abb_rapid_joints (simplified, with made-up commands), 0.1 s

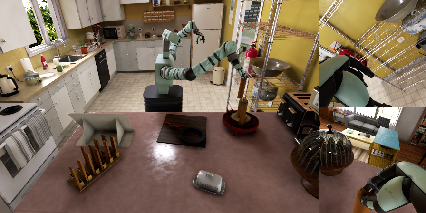R joints 86 80 -39 62 88 -130 140, 516 -611 446, 49 -7 -87, -18 -98 -2, 6, tips 14 30 104, 20 49 105, 6 48 105. L joints 103 100 -49 114 146 -133 104, 359 350 457, -1 0 -100, -96 -29 0, 39, tips 13 -4 105, 13 -75 105, 5 -36 62. Torso joints 317. Base. Camera 123 -1717 879, -10 86 -50, 100 8 -5
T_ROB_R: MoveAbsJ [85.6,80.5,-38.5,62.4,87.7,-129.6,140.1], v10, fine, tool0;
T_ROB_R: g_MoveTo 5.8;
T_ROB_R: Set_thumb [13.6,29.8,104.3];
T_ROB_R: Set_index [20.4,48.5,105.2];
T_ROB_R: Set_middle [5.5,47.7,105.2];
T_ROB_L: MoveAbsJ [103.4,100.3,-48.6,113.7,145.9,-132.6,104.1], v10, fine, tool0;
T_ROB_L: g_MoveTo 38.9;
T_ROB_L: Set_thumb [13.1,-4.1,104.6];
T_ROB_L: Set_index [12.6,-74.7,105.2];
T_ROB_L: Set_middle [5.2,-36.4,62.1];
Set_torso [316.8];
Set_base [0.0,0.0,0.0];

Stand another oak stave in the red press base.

T_ROB_R: MoveAbsJ [85.6,80.6,-38.5,62.6,87.9,-129.8,140.3], v10, fine, tool0;
T_ROB_R: g_MoveTo 0.0;
T_ROB_R: Set_thumb [16.1,43.8,99.3];
T_ROB_R: Set_index [19.5,42.9,103.1];
T_ROB_R: Set_middle [5.1,40.3,101.9];
T_ROB_L: MoveAbsJ [103.5,100.5,-48.5,113.8,146.0,-132.6,104.1], v10, fine, tool0;
T_ROB_L: Set_thumb [13.1,-4.2,104.6];
T_ROB_L: Set_index [12.7,-75.1,105.2];
T_ROB_L: Set_middle [5.2,-36.6,61.9];
